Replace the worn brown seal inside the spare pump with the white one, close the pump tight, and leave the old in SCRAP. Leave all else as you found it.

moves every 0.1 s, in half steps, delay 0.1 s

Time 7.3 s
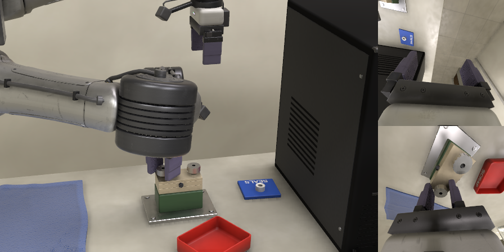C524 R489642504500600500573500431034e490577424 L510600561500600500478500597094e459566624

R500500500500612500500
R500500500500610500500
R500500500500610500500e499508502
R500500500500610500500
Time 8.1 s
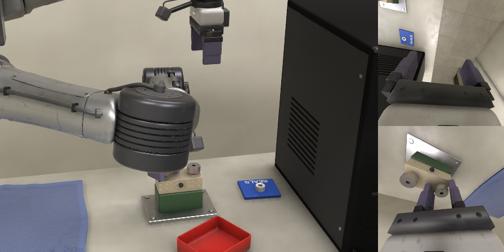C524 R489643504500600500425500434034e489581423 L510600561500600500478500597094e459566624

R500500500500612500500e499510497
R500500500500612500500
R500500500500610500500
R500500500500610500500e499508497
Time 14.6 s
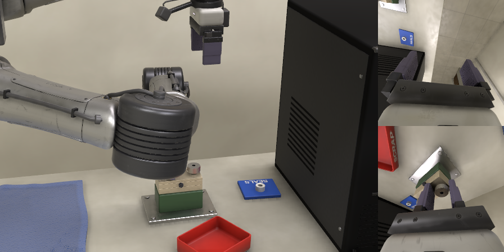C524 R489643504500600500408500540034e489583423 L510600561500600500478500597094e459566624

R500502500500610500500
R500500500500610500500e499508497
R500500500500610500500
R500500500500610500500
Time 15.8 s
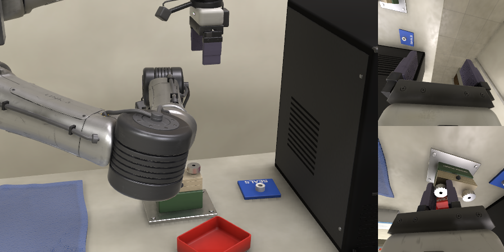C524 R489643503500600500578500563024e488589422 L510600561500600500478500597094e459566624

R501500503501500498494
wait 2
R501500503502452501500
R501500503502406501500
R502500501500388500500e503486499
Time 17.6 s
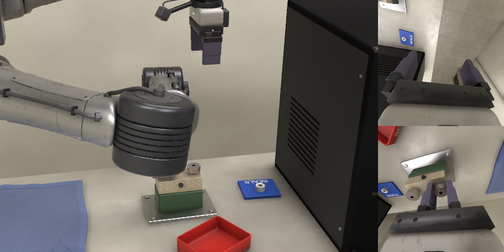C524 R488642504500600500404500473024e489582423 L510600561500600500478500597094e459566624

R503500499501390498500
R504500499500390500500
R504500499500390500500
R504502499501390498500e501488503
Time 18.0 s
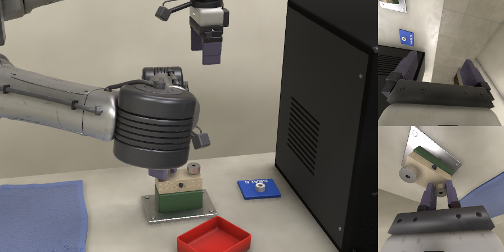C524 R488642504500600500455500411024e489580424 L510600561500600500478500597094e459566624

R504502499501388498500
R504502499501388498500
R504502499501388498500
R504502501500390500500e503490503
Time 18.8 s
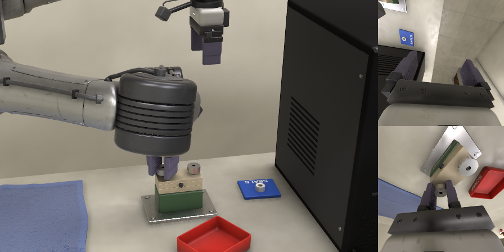C524 R488642503500600500593500463024e490576424 L510600561500600500478500597094e459566624

R503502503500490500500
R503502503500546500500
R502502501500590500500
R500500500500608500500
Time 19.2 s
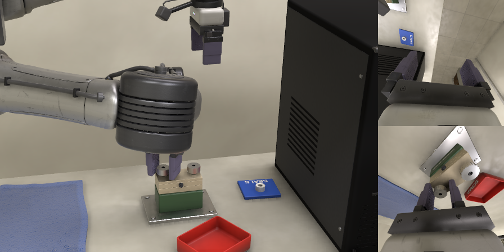C524 R489643504500600500590500457034e490575425 L510600561500600500478500597094e459566624

R498500499500610500500e501506498
R500500500500610500500
R500498500500612500500
R500500500500610500500
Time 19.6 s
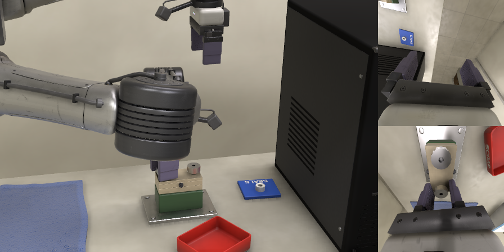C524 R489643504500600500530500404034e490577424 L510600561500600500478500597094e459566624

R500500500500610500500e499508497
R500502500500612500500
R500500500500612500500e499506502
R500500500500610500500
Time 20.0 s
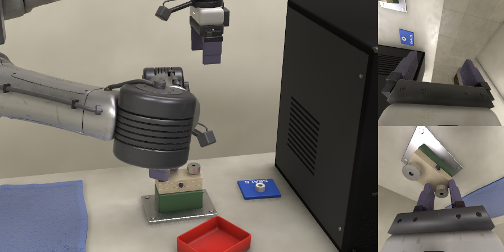C524 R489643504500600501449501414034e489580423 L510600561500600500478500597094e459566624

R500500500500610500500
R500500500500610500500e499510497
R500500500500610500500
R500500500499610502500
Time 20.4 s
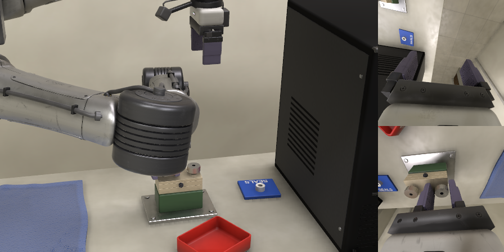C524 R489642504501600500402501480034e489582423 L510600561500600500478500597094e459566624

R500500500499610502500e499506496
R500500500500610500500
R500500500500610500500
R500500500500610500500
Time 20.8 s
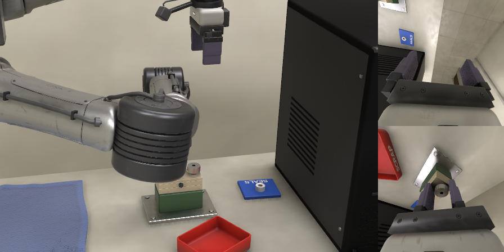C524 R489643504500600500419500558034e489584423 L510600561500600500478500597094e459566624

R500500500500610500500e498510499
R500500500500610500500
R500500500500610500500
R500502500500610500500e499508497
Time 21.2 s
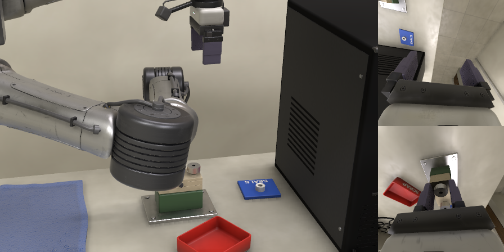C524 R489642504500600500488500599034e488586422 L510600561500600500478500597094e459566624

R500500500500610500486
R500498500500610500500
R500500500500604500500
R498502499500564500500
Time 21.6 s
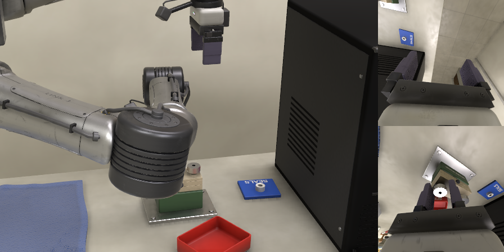C524 R489642504500600500564500576031e488589422 L510600561500600500478500597094e459566624

hold
R501500503500504500500
hold
R501500503502500501494
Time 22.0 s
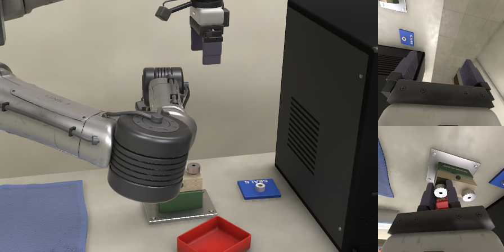C524 R489643503500600500578500562024e488590422 L510600561500600500478500597094e459566624

hold
R501500503501498498500
hold
hold
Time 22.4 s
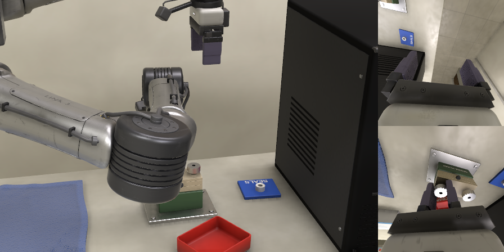C524 R489643503500600500578500563024e487590422 L510600561500600500478500597094e459566624

R501500503500454500500e503488503
R501500503500406500500
R501500503500388500500
R501500503500388500500e503488499
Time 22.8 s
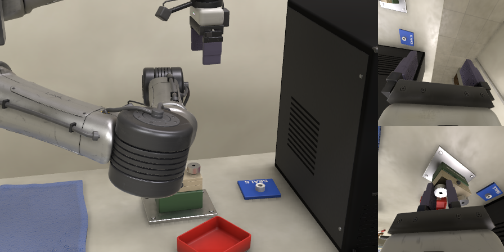C524 R489643503500600500544500590024e488588422 L510600561500600500478500597094e459566624

R500500500500388500500
R500500500500388500500e503482499
R500500500500388500500
R500500500500388500500
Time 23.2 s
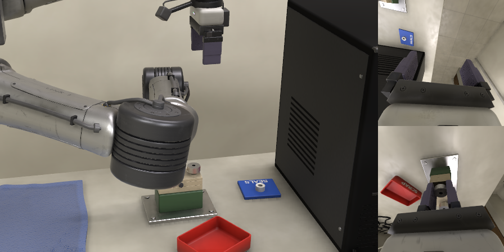C524 R489643504500600500463500593024e488586422 L510600561500600500478500597094e459566624

R500500500500390500500
R501500498500390500500e502486501
R501500498500388500500
R503500499500388500500
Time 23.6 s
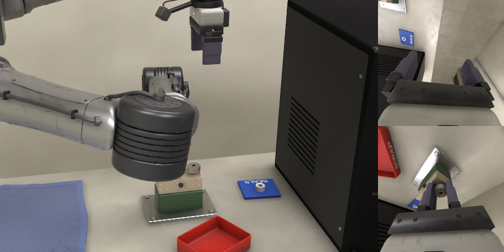C524 R489642504500600500406500535024e489583423 L510600561500600500478500597094e459566624

R503500499500390500500
R503500499500390500500e502484501
R503500499500388500500
R503500499500388500500
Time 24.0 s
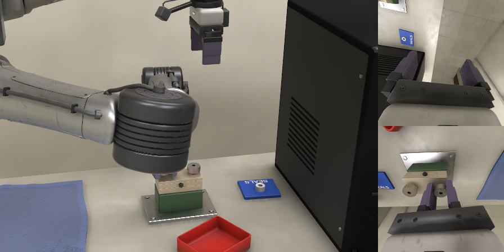C524 R488642504500600500411500454024e489581423 L510600561500600500478500597094e459566624

R504500499500390500500
R504500499500390500500e501488503
R504500499501390498500
R504500499501388498500
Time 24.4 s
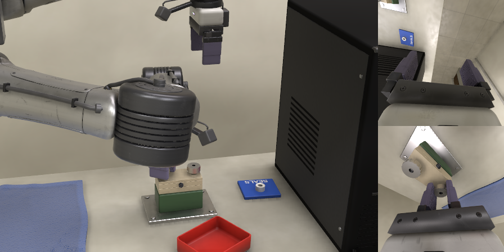C524 R488642504500600500475500403024e489579424 L510600561500600500478500597094e459566624

R504500499500388500500
R504500499500390500500e502488501
R504500501501390498500
R504500501501390498500
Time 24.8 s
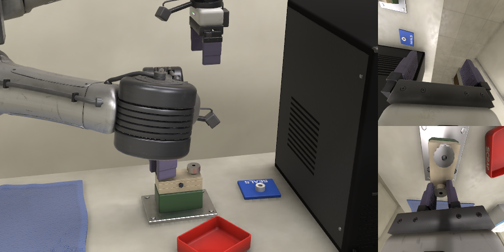C524 R488642503500600500554500416024e490577424 L510600561500600500478500597094e459566624

R504500501500388500500
R504500501500396500510e501486503
R504500501502438501500
R503500503502490501500
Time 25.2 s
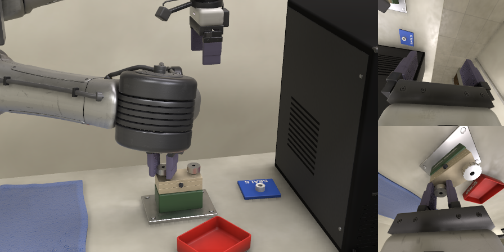C524 R488642503500600500597500477024e490575425 L510600561500600500478500597094e459566624

R503500503501548498500
R502500501500590500500
R498500499500608500500
R500500500500610500500e499506496
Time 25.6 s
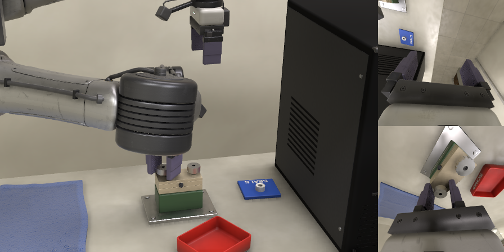C524 R489642504500600500579500439034e490576424 L510600561500600500478500597094e459566624

R500500500500610500500
R500500500500612500500
R500500500500610500500
R500500500500610500500e499504496
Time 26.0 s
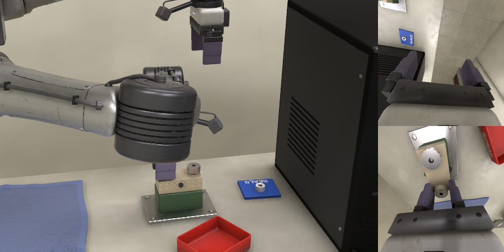C524 R489642504500600500509500400034e489578424 L510600561500600500478500597094e459566624

R500500500500612500500
R500500500500610500500
R500500500500610500500
R500500500500610500500e499508497
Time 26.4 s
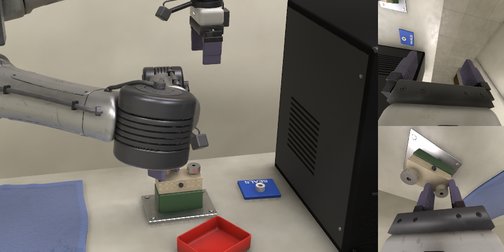C524 R489642504500600500432500426034e489580423 L510600561500600500478500597094e459566624

R500500500500610500500
R500500500500610500500
R500500500500610500500e499506496
R500500500500610500500
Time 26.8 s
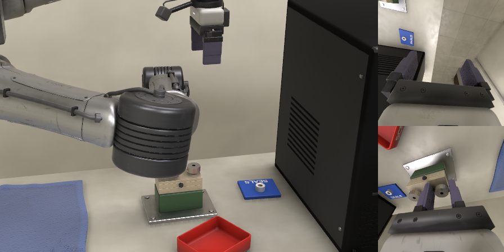C524 R489642503500600500400500500034e489582423 L510600561500600500478500597094e459566624

R500500500500610500500
R500500500502610501500e498506499
R500500500502610501500
R500500500500610500500
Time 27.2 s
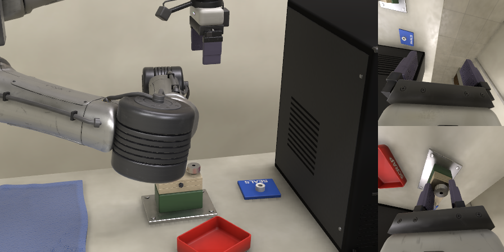C524 R489642504500600500432500573034e489584423 L510600561500600500478500597094e459566624

R500500500499610502500
R500500500500610500500
R500500500500612500500e498510499
R500502500500610500486
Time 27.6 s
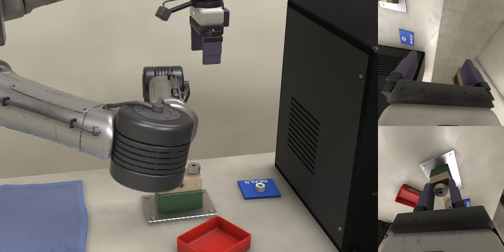C524 R489642503500600500509500600034e488587422 L510600561500600500478500597094e459566624

R500500500500610500500
R500500500500602500500e498510499
R500500500500564500500
R500500500500524500500
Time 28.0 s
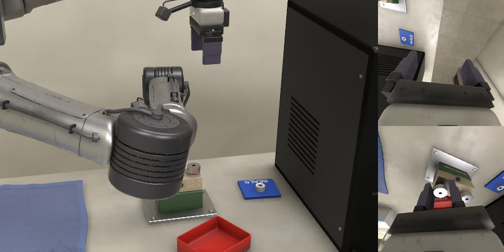C524 R489642503500600500575500566030e488589422 L510600561500600500478500597094e459566624

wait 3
R501500503500498500493
R501500503500498500504
hold
hold
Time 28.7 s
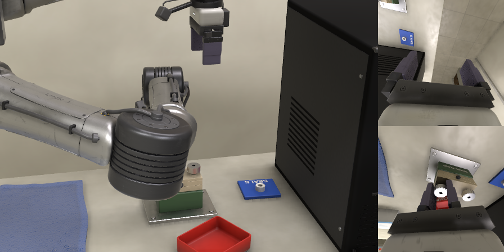C524 R489642503500600500578500563024e488589422 L510600561500600500478500597094e459566624

R501500503502454501500
R501500503502408501500e502488501
R501500503501390498500
R501498503501388498500
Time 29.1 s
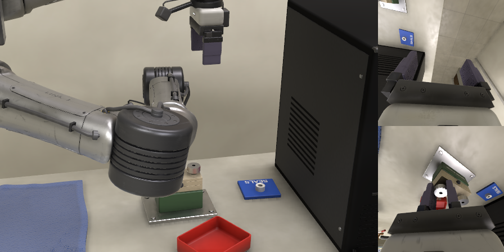C524 R489642503500600500545500589025e488588422 L510600561500600500478500597094e459566624

R499498502500386500500e503486499
R500498500500388500500
R500498500500388500500
R500498500500390500500e502486501
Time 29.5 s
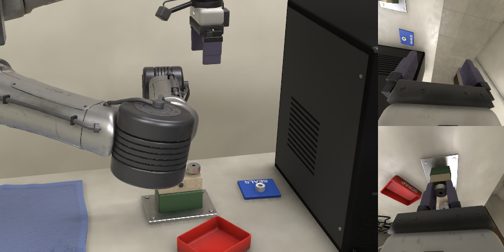C524 R489642504500600500463500593025e488586422 L510600561500600500478500597094e459566624

R500498500500390500500
R501498498500390500500
R501498498500388500500e501488503
R501498498500388500500
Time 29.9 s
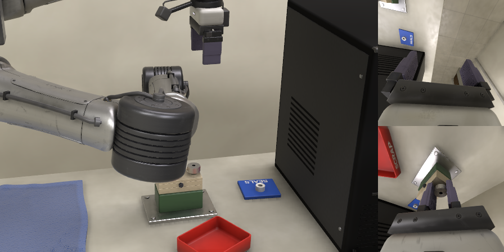C524 R489642504500600500406500535025e489584423 L510600561500600500478500597094e459566624

R503498499500390500500
R503498499500390500500e501488503
R503498499500390500500
R503498499500388500500
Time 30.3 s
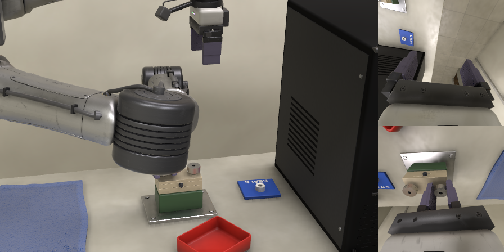C524 R488642504500600500411500454025e489581423 L510600561500600500478500597094e459566624

R504498499500390500500e502484501
R504498499500390500500
R504496499501388498500
R504496499501388498500
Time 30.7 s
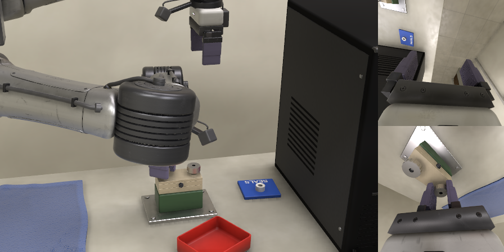C524 R488642504500600500474500403025e489579424 L510600561500600500478500597094e459566624

R504498499501390498500e501488503
R504500499500390500500
R504498501500388500500
R504498501501388498500
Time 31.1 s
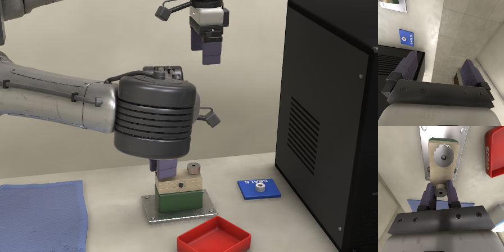C524 R488642503499600500554500416025e490577424 L510600561500600500478500597094e459566624

R504498501501390498500e501486503
R504498501500398500500
R504494501500436500500
R503492503503476499500
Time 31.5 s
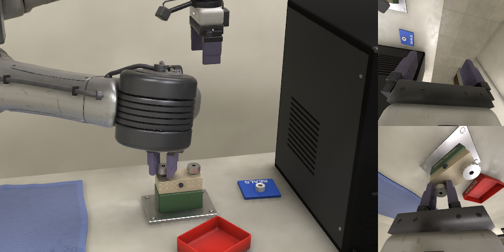C524 R488642503500600500597500477025e490574425 L510600561500600500478500597094e459566624

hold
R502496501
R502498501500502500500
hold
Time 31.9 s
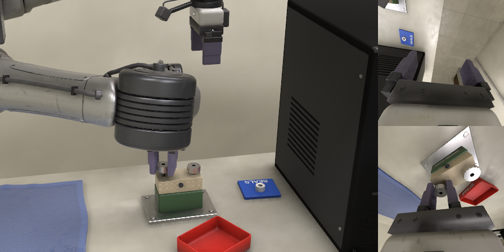C524 R488641503500600500598500482024e490574424 L510600561500600500478500597094e459566624

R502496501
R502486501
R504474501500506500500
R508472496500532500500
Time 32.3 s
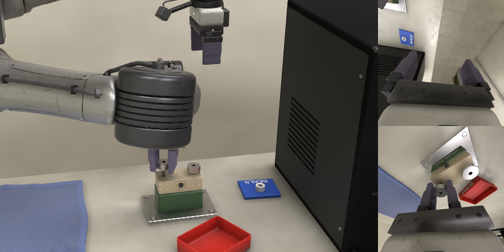C524 R489639504500600500598500481025e490573424 L510600561500600500478500597094e459566624

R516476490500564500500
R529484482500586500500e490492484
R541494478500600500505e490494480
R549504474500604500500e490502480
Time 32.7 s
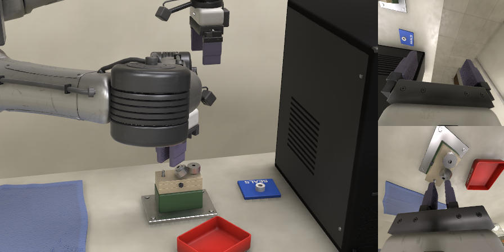C524 R494634501500600500576500436019e488571421 L510600561500600500478500597094e459566624

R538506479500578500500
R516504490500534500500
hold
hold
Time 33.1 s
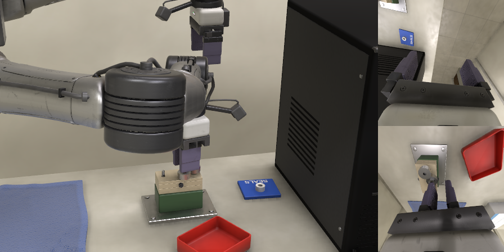C524 R500635497500600501540500409021e487572418 L510600561500600500478500597094e459566624

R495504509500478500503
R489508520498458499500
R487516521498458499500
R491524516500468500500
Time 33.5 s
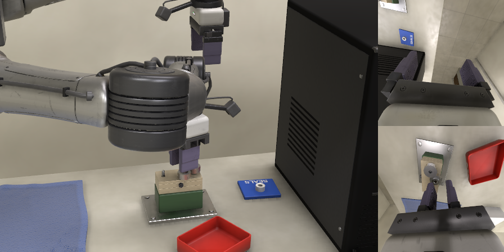C524 R498636500501600500557500418024e488572420 L510600561500600500478500597094e459566624

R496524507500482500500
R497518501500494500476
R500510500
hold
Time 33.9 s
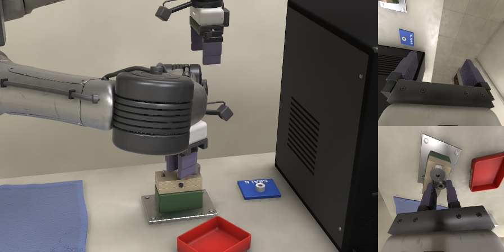C524 R497641501500600500566500425024e489575423 L510600561500600500478500597094e459566624

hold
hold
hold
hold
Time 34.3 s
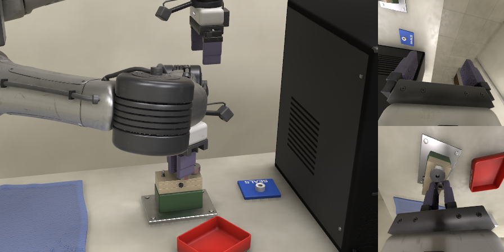C524 R497641501500600500566500425015e489575423 L510600561500600500478500597094e459566624

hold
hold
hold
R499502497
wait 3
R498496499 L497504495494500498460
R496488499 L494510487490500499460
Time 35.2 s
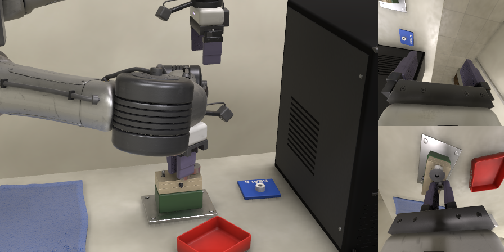C524 R497641501500600500566500425015e489575422 L510600561500600499478501597094e459566624

R496478499 L491516482484500499460
R499472497 L489518475478500497500
R500476500503502503500 L487522470470500494460
R499484502509504505500 L484526465466500495460
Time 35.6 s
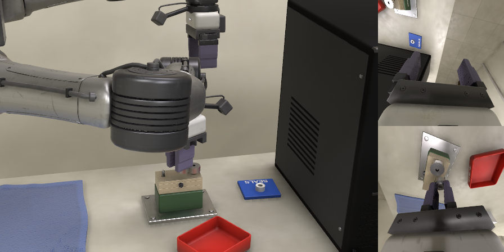C524 R497636501500600500566500425015e488573421 L508604556502599486478515596078e458571626

R499486504514508509500 L484528465464500494467
R499482504517510512500 L487526464464500494500
R500476506523514514500e484500472 L486522466464500494500
R499474508529516516500e480500466 L486520466464500494500
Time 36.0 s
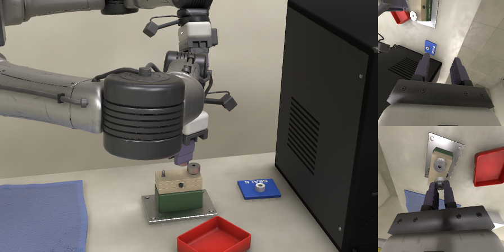C524 R496632502493599511561513422015e486573418 L505609549506591460479540589042e455581631

R499472510530516518500e480508466 L488520467464500494500
R499474510528516518500 L490518467464500494500
R501476511528516518500 L489514469464500494500
R501478511528516518500 L491514470464500494500
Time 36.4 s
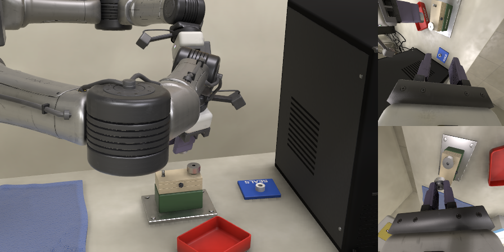C524 R496627504484593534547537420015e482575411 L502613541510577437481564575040e451593635

R501478511528516518500 L491514470464500494500e480552504
R503480511530516518500 L492512472464500494500
R502482513530516518500 L492510472464500494500
R502482513528516518500 L492508472464500494500
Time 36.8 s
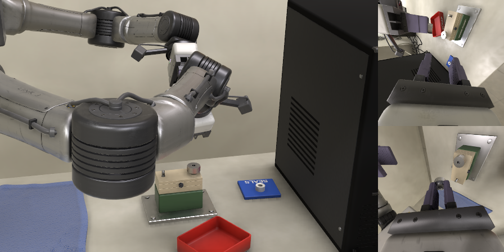C524 R497622506477580555531560426015e478579405 L500616535513557419484582555040e446605636

R502482513528516518500 L494506473464500494500
R503484511528516518500 L495504475464500494500
R503486511529516516500e484518484 L497502476464500494500
R502486513530516516500e484518484 L497502478464500494500
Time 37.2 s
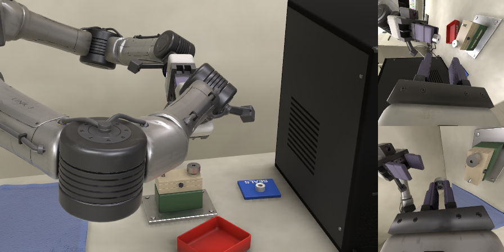C524 R497618509475564573514577438015e475584402 L499617529515532407488594531040e441619633

R500488513530516518500 L497502478464500494500
R500490513528516518500 L497500478464500494500
R502490513528516518500 L500498481464500494500
R502492513528516518500 L502498482466500495500
